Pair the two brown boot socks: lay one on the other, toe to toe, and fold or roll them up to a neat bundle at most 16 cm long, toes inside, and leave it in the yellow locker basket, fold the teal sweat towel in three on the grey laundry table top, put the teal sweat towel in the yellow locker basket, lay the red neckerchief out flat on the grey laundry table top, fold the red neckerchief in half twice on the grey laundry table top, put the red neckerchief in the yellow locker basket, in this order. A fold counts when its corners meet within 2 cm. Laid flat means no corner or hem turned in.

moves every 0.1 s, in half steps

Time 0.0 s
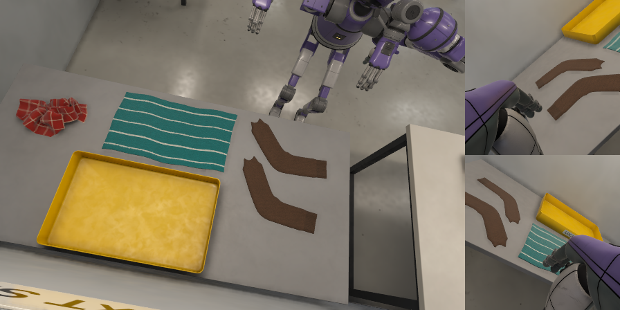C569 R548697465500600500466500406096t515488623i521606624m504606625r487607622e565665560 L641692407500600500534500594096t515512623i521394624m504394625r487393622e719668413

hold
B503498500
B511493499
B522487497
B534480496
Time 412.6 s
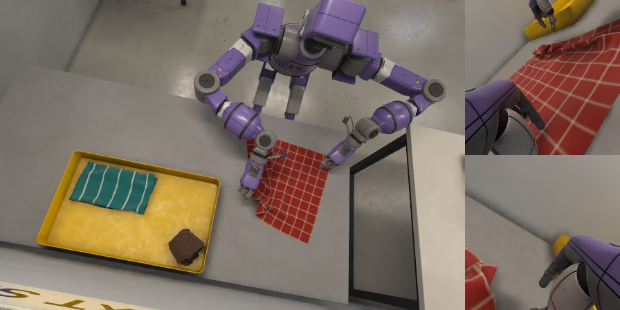C569 R541752307489596474464472411017t515524624i515570625m506543574r490540566e499712393 L629765344490599490570514570025t515481624i515425625m507456575r490460566e716707400

R507502501
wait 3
Lt500511500
R502502499
Lt500510500
hold
hold
R514508488494500501500
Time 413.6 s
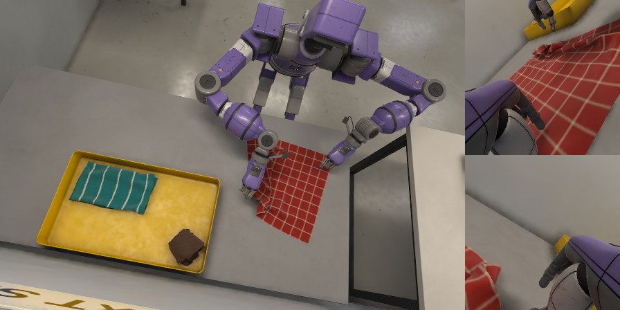C569 R543753307489596473464471411017t515524624i515570625m506543574r490540566e500712392 L629765345490599490570514570026t515482624i515425625m507456575r490460566e716707400

R525518478488500504500
R526532476488500506500
R521536480489500505500 Lt501509501
R512532487493500504500 Lt500509501
R506522495
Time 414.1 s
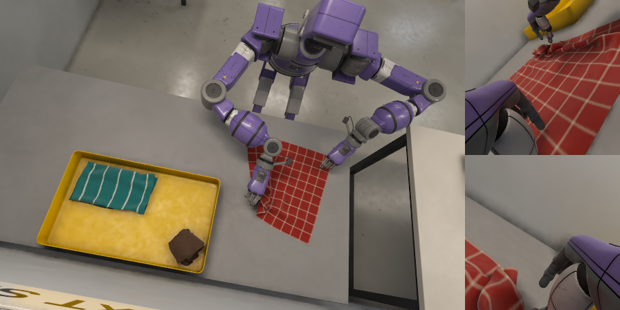C569 R548760302486593465465463414017t515524624i515570625m506543574r490540566e505718389 L629765345490599490570514570026t515482625i515425625m507456575r490460566e716707400

R502518499
R500516500
R500516500e500502500 Lt501508500
R500516500
hold
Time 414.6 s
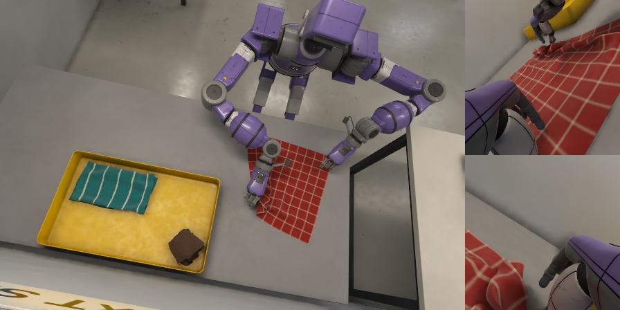C569 R548764302486593465465462414016t515525624i515570625m506543574r490540566e505719389 L629765345490599490570514570026t515482624i515425625m507456575r490460566e716707400

hold
R499506498
Rt500498501
R496506497
R485508492t500497501
R468512485
R460514473t500496501 Lt501507501
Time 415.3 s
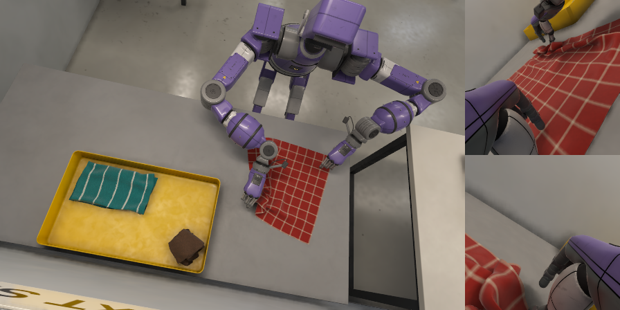C569 R545764301486593465465462414015t516527624i515570625m506543574r490540566e505719390 L629765345490599490570514570026t515482624i515425625m507456575r490460566e716707400

R460514460500500500500t499495501
R466514450t499494501e510498493
R472514445498498501500t498493501e518498486
R474514444t498492501
R474514444497500504500
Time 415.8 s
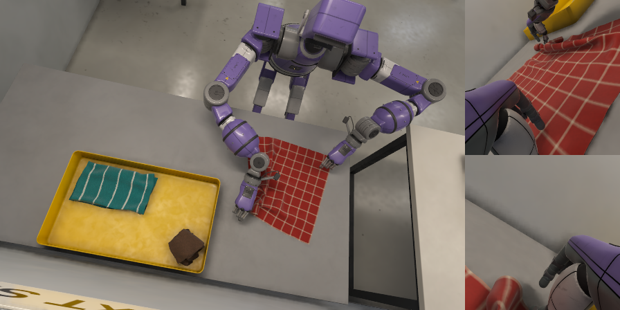C569 R537764287487592464466462414015t515526624i515570625m506543574r490540566e507718387 L629765345490599490570514570025t515481624i515425625m507456575r490460566e716707400

R474514444t499491501
R474516444
R476516449498500501500
R480516456496500502500t500493501 Lt501507502
R487516475
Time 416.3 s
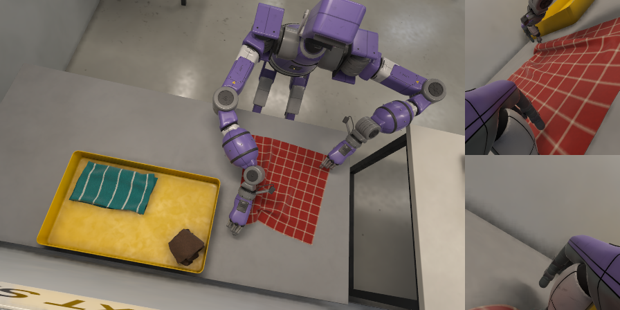C569 R531764275486592463466460415018t514524624i515570625m506543574r490540566e516719382 L629765345490599490570514570025t515481625i515425625m507456575r490460566e716707400

R493518490
hold
Rt501494502 Lt501508500
L502510499
L502490499
L501468493t501508500
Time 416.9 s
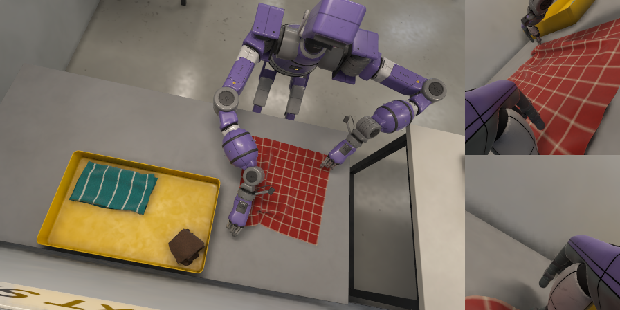C569 R531763274485591462467460415017t515525625i515570625m506543574r490540566e517719382 L629763345490599490570514571031t516487625i515425625m507456575r490460566e717707401

R496518497 L494450465496496502500t500500499e495482485
L486446433496490504500t500495499
L478462404494486505500t499494499
L474482387492484506500
L472490382490484507500
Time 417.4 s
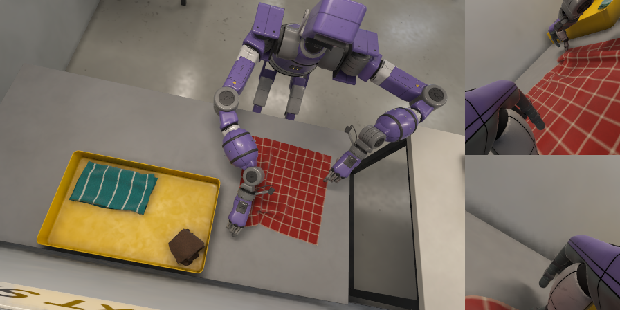C569 R531763274485591462466460415017t515524625i515570625m506543574r490540566e517719382 L625753327488598485563519576027t515482624i515425625m507456575r490460566e711704390

L472492382490482507500e450496433
Rt501493500 L471492380490482507500e447494435
Re502504499 L471494380488482508500e442498438
L471500380488482506500
L467504382488482506500
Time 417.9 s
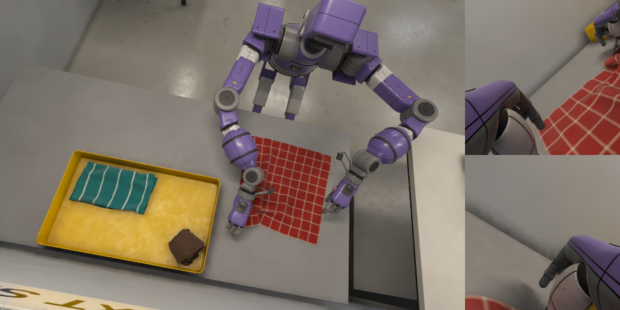C569 R531764274485591462466459415018t515524624i515570625m506543574r490540566e517718382 L618751296485596475548530582026t515482624i515425625m507456575r490460566e696703373

L464516384488482506500
L463522387486482507500
L462528385485482505500e408532450
L464530393487484505500
L473540424488488504500
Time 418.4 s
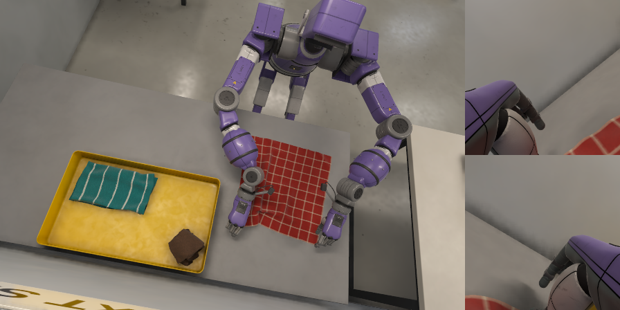C569 R531764274485591462467459415018t515524624i515570625m506543574r490540566e517718382 L608756265484591463534541585026t515482624i515425625m507456575r490460566e673710359

L485552458492492502500
Rt500494502 L496546479
L498532492
L501518497
Lt500502501
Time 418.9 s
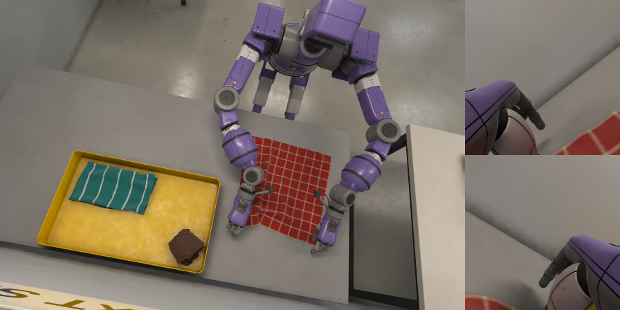C569 R531763274485591462467459415017t515525625i515570625m506543574r490540566e517718382 L606763260484590459530544585022t515478623i515425625m507456575r490460566e666717358

L501516497
Lt500504501
Lt500505501
L504516496t501506502
L519516493t501507502
L535516489
L549518486t497509501
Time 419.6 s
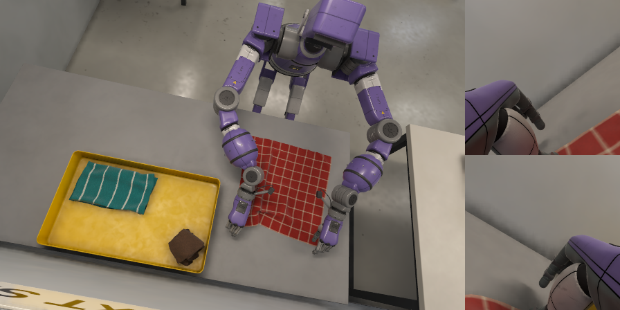C569 R531763274485591462467459415017t515525625i515570625m506543574r490540566e517718382 L608763260484590459530544585021t518477625i515425625m507456575r490460566e668717358

Rt500492501 L556518487t496510501
L551516490501500497500t495512500
L545516491t494513500e516492505
L528516493t494514500e508494503
Lt494513501e503502501
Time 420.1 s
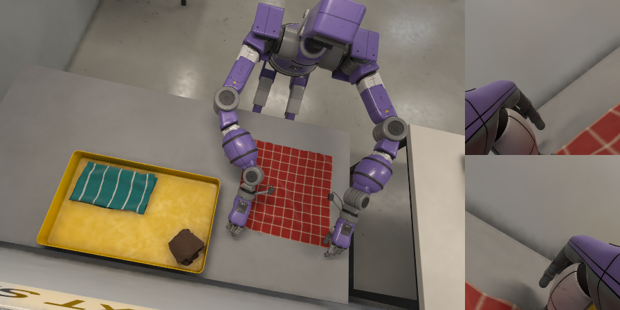C569 R531763274485591462467459415017t515524625i515570625m506543574r490540566e517718382 L619763258484590459530544584023t517478624i515425625m507456575r490460566e672714359

Lt494513501
Rt499492500 Lt494513501
R498512496t499488500i499504500 L507512496t496507501i500501500
R499494498t499486500 L506494499
R501472511504500498500t499486500i500503500 L508474512503498496500t496506500
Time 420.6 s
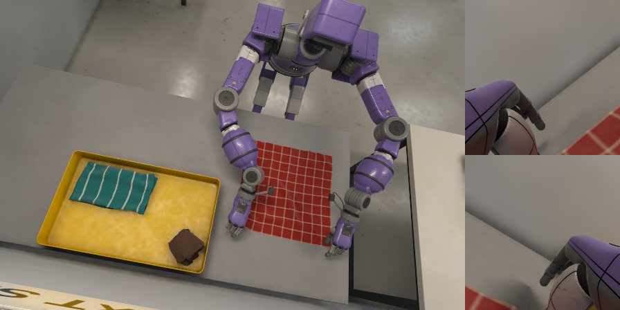C569 R531762274485592463466460415027t515516625i515573625m506543574r490540566e516718382 L620762257485590460530543585028t514484625i515426625m507456575r490460566e672713359

R506456544510496497500 L514458545511494495500
R511452580517490494500t500502500e430460535 L519454578519492493500t501497499e557450525
R513470601522488491500t501508500e428464543 L523470598525490492500t503495500
R513486605525488492500e434474547 L526486605529490490500
R515494609528486493500e444480544 L528496609531490491500t501498500
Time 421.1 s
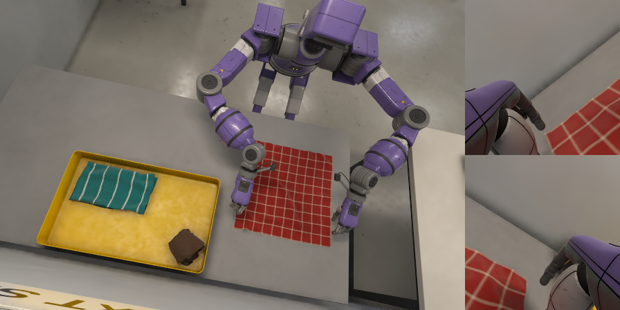C569 R534755294493597475471474408026t515517624i515574625m506544574r490540566e501710391 L625754277493596473526527593025t515481625i515426625m507456575r490460566e687704366

R516494611529486492500t500502500e447480547 L526496610531490491500
R517494608528488493500e458480541 L526494608529490492500
R515494600527488495500t500501500 L526496599528490493500
R512496577521490496500 L521498577522492495500
R509498554516492496500 L514500554519494497500
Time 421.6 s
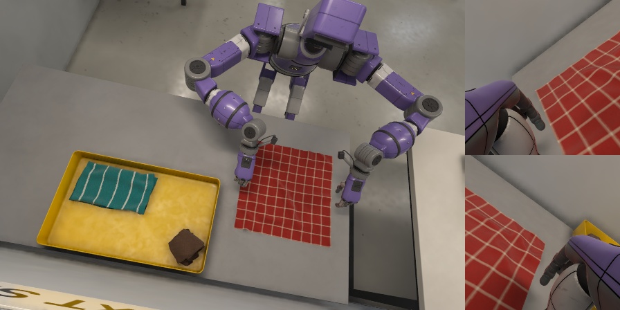C569 R538753323499600497481497402024t515519624i515574625m506544574r490540566e490706402 L632753305501600497517503598024t515481624i515426625m507456575r490460566e697699374

R504500525 L506500526
R502500508
hold
hold
R509518491 L488518499
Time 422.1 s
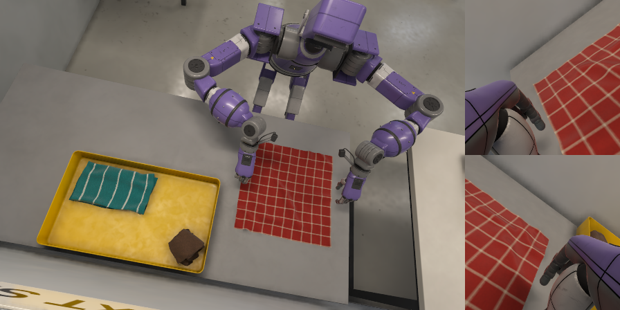C569 R539753325500600500483500402024t515519624i515574625m506544574r490540566e489706403 L632753307501600500517500599024t515481624i515426625m507456575r490460566e698699375

R517536485503500501500 L479540499
R521554485 L477558498503500501500
R518558486502500499500e516522483 L481560498
R512548494 L489548501501502502500
R503528496 L496530502e496506497
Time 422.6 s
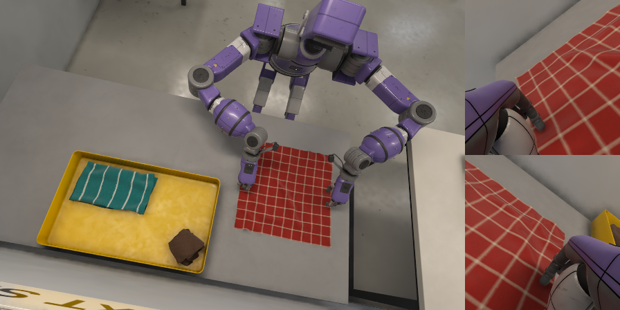C569 R543766321500600502483502402024t515519624i515573625m506544574r490540566e493711398 L628766307500600501518499598024t515481624i515427625m507456575r490460566e694704372

R500512500 L500512500
hold
Ri500501500
hold
Rt500502500i500499500 Lt500497500i500501500
R500508500t500505500i500497500 Lt500495500i500504500
R500510500 L501510502
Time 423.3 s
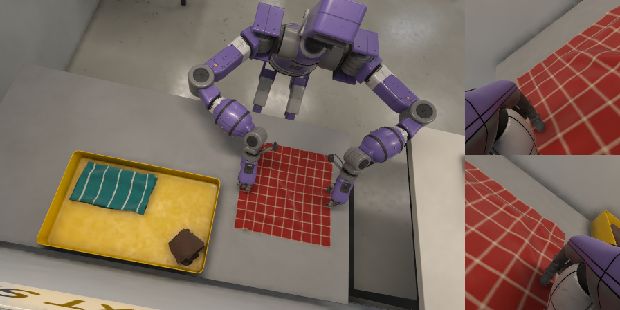C569 R543766321500600501483501402022t515521624i515573625m506544574r490540566e493711399 L628766307500600500518500598022t515479624i515427625m507456575r490460566e694703372

Rt500505500i500496500 Lt500495500
Rt500504500 L501512502t500496500i500504500
Rt500504500 Lt500496500i500504500
Rt500504500i500496500 Lt500495500i500504500
R499512503t500504500i500496500 Li500504500
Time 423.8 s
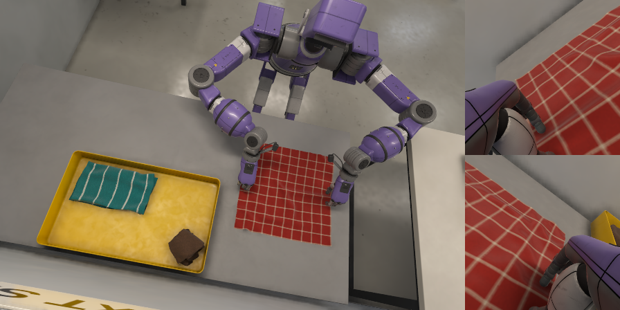C569 R543766321500600501483501402016t515526624i515572625m506543574r490540566e493712399 L627766307500600500518500598015t514474625i515431625m507456575r490460566e694703372

Rt500504500i500495500 Lt500495500i500504500
Rt500504500 Lt501495500i501504500
Rt500504500i500494500 Lt501495500i501505500
Rt500504500i500494500 L503512501t501494499
R499512503t500504500i501493500 L503510501t501494499i500504500
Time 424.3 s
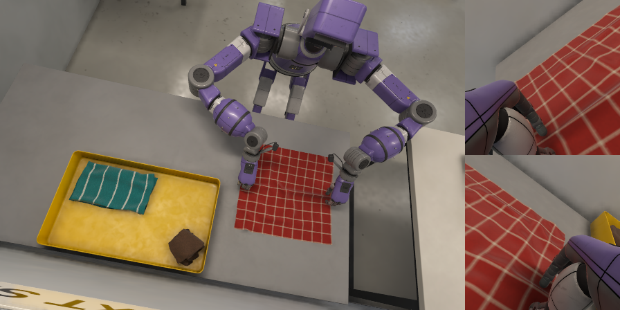C569 R543766321500600500483500401010t515531624i515570626m506543574r490540566e493712399 L628766307500600501518499598008t515469625i516437625m507456575r490460566e694703372

R499512503t500504500i501492499 Lt500494499i500504500
Rt500504500i501491499 Li500504500
Rt500504500 L501512502t500497500i501504500
Rt500504500i501493500 Lt500497500i500504500
Rt500504500i501495500 Li500504500
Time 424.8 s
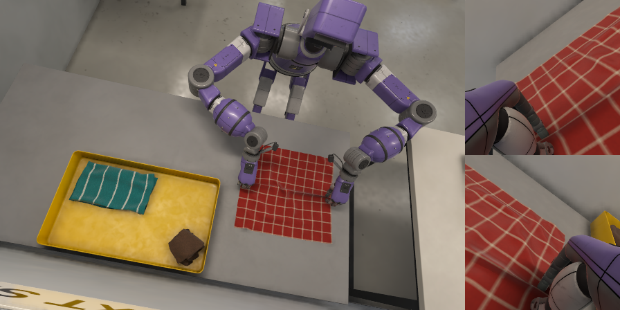C569 R543766321500600500483500402001t515537625i516562626m506543574r490540566e493712399 L627766307500600500518500598000t515462624i516442625m507456575r490460566e694703372

Rt500504500i501494500 Lt500497500i500504500
Rt500505500i501493500 Lt500497500i500504500
Rt500506500i501493500 Lt500497500i501504500
Rt500506500i501491499 Lt500496500i501505500
Ri501489498 Lt500495500i500500499
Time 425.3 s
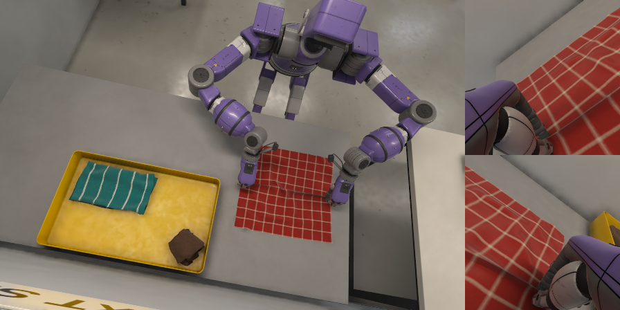C569 R543766321500600500483500402000t515543625i516559627m506543574r490540566e493712399 L627766307500600500518500598000t515461625i516446626m507456575r490460566e694703372

Rt500504499i501489497 Lt500493500
Rt500508497i502486496 Lt500494498i501507498m500500499
R499512503t502517494i504477492m500500497r500500498 Lt502486494i503517495m500500497r500500498
Rt503526489i506469487r500500497 Lt503477489i505527489r500500497
Rt503528488i506469486m500500497r500500497 Lt503473487i505528487m500500497r500500497
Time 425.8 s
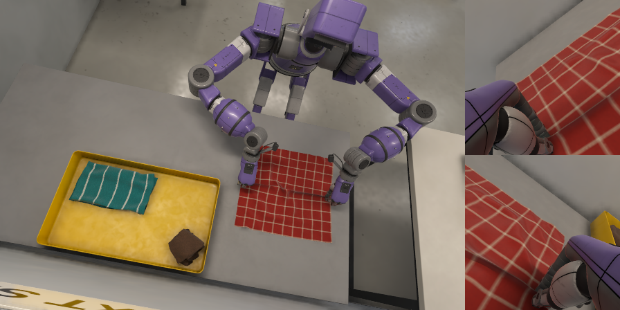C569 R543766321500600501483501402000t515543625i516556627m506544572r490541564e493712399 L627766307500600500518500598000t515460625i517447626m507456572r490460564e694703372

Rm500500497r500500497 Lt503473488m500500497r500500497
Rt503528488m500500497r500500497 Lm500500497r500500497
R499506503m500500497r500500497 L502506504m500500497r500500497
R499488503m500500497r500500497 L504488503m500500497r500500497
R498462501m500500497r500501497 L503462501m500500497r500499497
